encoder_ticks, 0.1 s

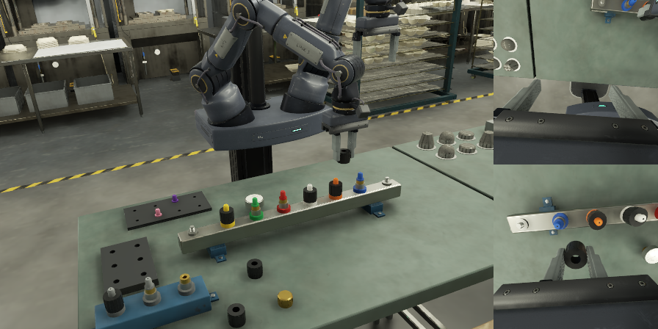R joints -29 58 -7 69 -14 63 32, 545 16 984, -1 0 -100, 0 -100 0, 33. L joints -12 7 4 97 -20 82 19, 395 208 1185, 0 0 -100, 0 -100 0, 110. Torso joints 585. Base. Camera 1429 -552 1437, -86 29 -41, 34 94 -7
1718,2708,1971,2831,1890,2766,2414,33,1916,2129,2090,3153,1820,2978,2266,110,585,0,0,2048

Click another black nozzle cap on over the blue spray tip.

1719,2770,1975,2716,1896,2814,2408,22,1916,2128,2090,3154,1821,2979,2266,110,585,0,0,2048
